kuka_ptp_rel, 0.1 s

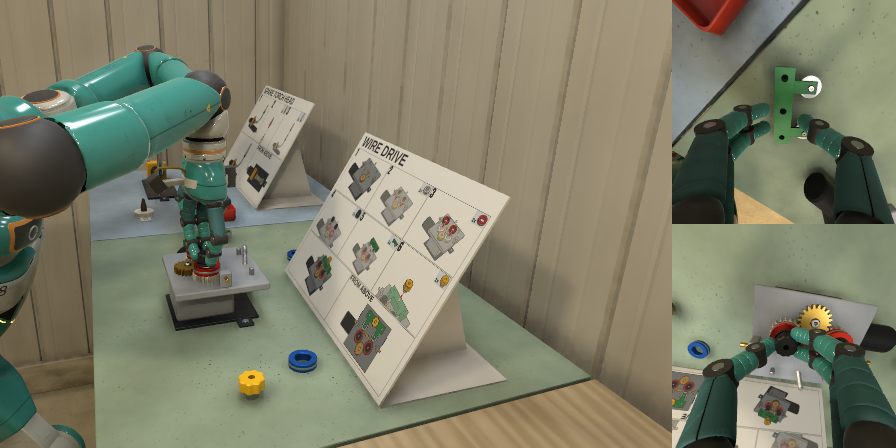R joints 121 39 -70 95 100 -97 -49, 463 12 111, -1 -1 -100, -67 74 0, 15, tips 0 -16 145, 12 15 146, -12 17 146. L joints 116 108 -89 137 -78 80 39, 346 323 55, -1 1 -100, 97 -24 -2, 30, tips 0 24 145, 12 -23 146, -12 -23 147. Torso joints 389. Base. Camera 740 -747 444, -10 94 -33, 99 12 4

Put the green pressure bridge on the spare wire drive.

R: PTP_REL {A1 0.27, A2 0.31, A3 -0.78, A4 0.20, A5 0.35, A6 0.94, A7 11.84}
R: GRIP(0.7)
L: PTP_REL {A1 -0.16, A2 -0.13, A3 -0.17, A4 -0.03, A5 -0.17, A6 -0.17, A7 0.05}
L: GRIP(29.8)
SET_torso({t1 1.0})
